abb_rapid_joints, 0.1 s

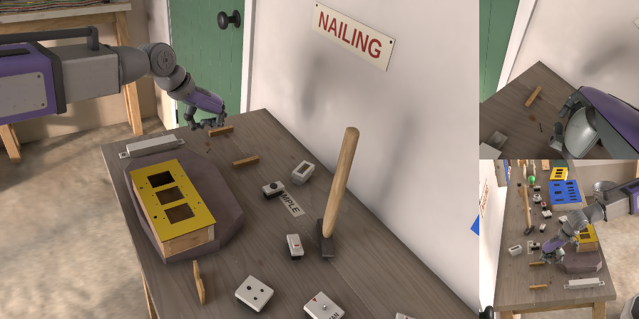R joints -19 82 86 -18 -49 32, 693 186 71, -1 0 -100, 100 -9 -1, 0, tips 17 35 104, 18 61 104, 7 36 87, -8 32 78, -18 32 71. Torso joints 673. Base. Camera 396 -550 601, 37 70 -62, 89 -44 3
MoveAbsJ [-18.7,81.9,86.2,-18.4,-49.0,31.9], vmax, fine, tool0;
g_MoveTo 0.0;
Set_thumb [17.4,35.3,103.8];
Set_index [18.4,60.9,104.4];
Set_middle [6.7,36.3,86.7];
Set_ring [-8.4,31.6,78.4];
Set_little [-18.5,32.1,70.5];
Set_torso [673.0];
Set_base [0.0,0.0,0.0];

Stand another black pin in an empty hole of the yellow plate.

MoveAbsJ [-20.5,81.9,94.3,-25.5,-53.4,45.8], vmax, fine, tool0;
Set_thumb [17.1,35.7,104.3];
Set_index [17.9,60.9,103.9];
Set_middle [6.6,36.2,86.4];
Set_ring [-8.4,31.5,78.2];
Set_little [-18.3,32.2,70.8];
Set_base [0.2,0.2,0.0];
